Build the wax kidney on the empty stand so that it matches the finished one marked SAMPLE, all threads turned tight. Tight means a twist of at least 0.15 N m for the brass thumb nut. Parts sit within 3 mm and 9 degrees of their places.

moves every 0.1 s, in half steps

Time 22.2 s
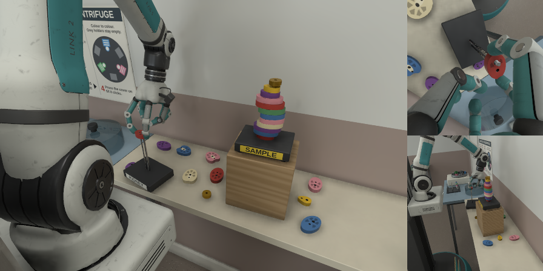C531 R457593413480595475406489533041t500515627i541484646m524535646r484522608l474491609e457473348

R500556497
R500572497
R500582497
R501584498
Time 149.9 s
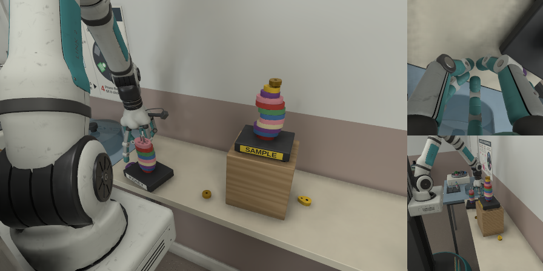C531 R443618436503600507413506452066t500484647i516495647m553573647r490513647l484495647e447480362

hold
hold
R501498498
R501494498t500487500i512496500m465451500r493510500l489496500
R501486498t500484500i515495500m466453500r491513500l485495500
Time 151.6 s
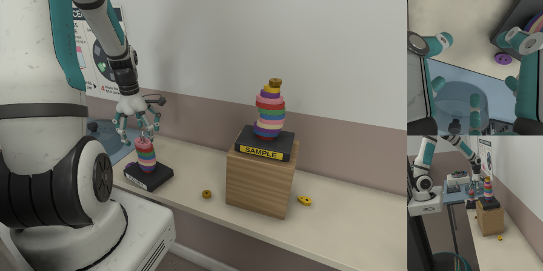C531 R443605433502600503413504451103t500440647i556481647m535548647r465548647l443481647e448476354

R497480495499500502500
R498482493
R498482493499500502500
R500484494497500503500
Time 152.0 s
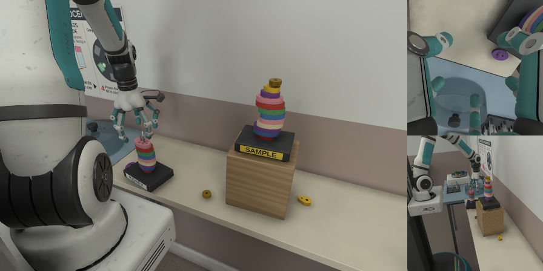C531 R442601432501600503413502451104t500440647i557482647m535548647r465548647l443481647e448475351

R500484494
R498484493497500500500
R498484493
R498486493
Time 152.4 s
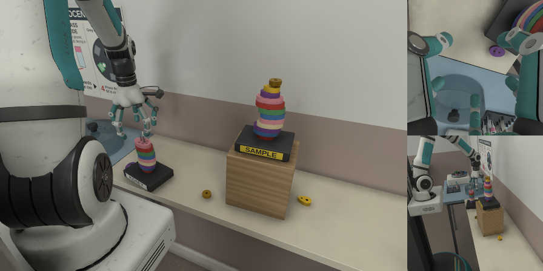C531 R441598431500600501413501451104t500440647i557482647m535548647r465548647l443481647e449474350

R498486493499502502500
R496486492
R498488493
hold
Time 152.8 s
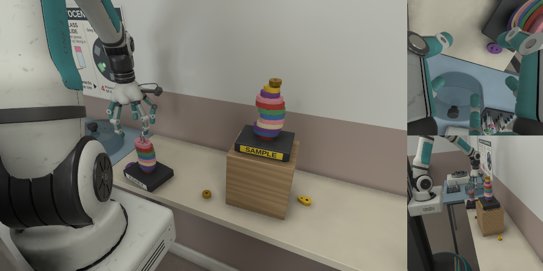C531 R441596430500600500412500452104t500440647i557482647m535548647r465548647l443481647e449473348

hold
hold
Rt500524500i486505501m508511500r509488501l514505501
Rt500515504i492502503m506508500r505494503l507503503
Rt500515503i492502503m505508500r505494503l507503503
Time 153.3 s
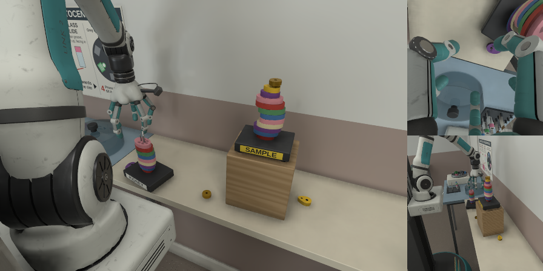C531 R441595430500600500412500452094t500456649i549484648m540555648r470542648l451484648e449473348

Rt500517501i492502503m504505501r505493503l508502503
Rt500521498i491503502m503505501r506492502l509503502
Rt500522496i489504501m503505501r507491501l511503501
Ri487504500m504505500r508489500l512504500
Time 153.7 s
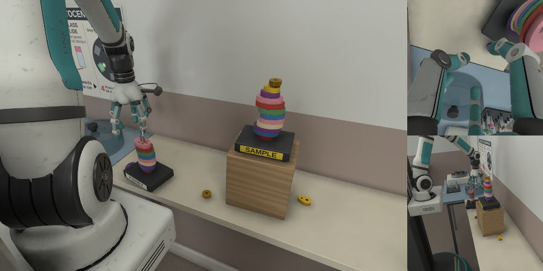C531 R441595430500600500412500452078t500477648i540487651m545562648r475534651l459487651e449473348

Ri486505499m504506500r508489499l513504499
Ri486505498m504506499r508488498l514504498
Ri485505496m504506499r509488497l514504497
Ri488504496m504506498r508489496l514505496
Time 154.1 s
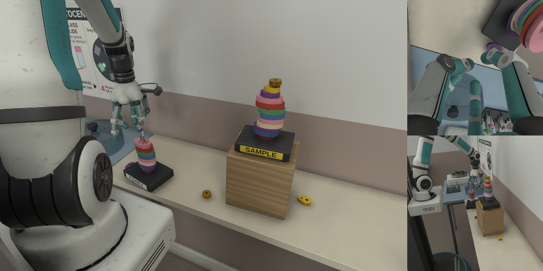C531 R441595430500600500412500452069t500484646i524492649m550569648r485521649l475491649e449473348

Rm503504499
Ri496501499
hold
R501496496l501500500
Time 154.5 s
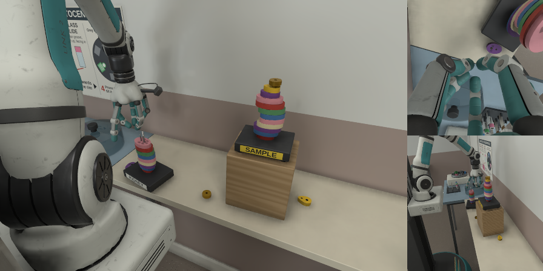C531 R441595430500600500412500452066t500484646i516495647m553573647r490514646l484495646e449473348

hold
hold
hold
R503514503501500498500
R506534508504500498500
